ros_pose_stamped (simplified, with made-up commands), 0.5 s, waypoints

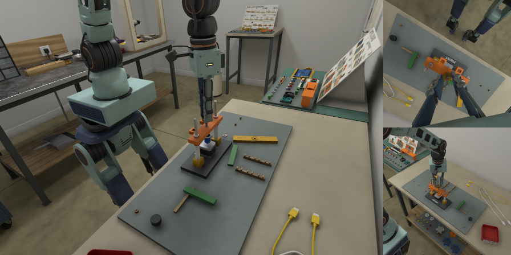R 443 -4 177, 0 0 -100, -71 71 0, 25. Base. Camera 714 -480 475, -48 70 -53, 85 53 -7
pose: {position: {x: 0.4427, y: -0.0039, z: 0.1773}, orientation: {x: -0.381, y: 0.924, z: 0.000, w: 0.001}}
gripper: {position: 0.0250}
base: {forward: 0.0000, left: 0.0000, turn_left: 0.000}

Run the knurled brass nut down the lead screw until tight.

pose: {position: {x: 0.4427, y: -0.0040, z: 0.1765}, orientation: {x: -0.378, y: 0.926, z: 0.001, w: 0.001}}
gripper: {position: 0.0400}
base: {forward: -0.0001, left: -0.0001, turn_left: 0.000}
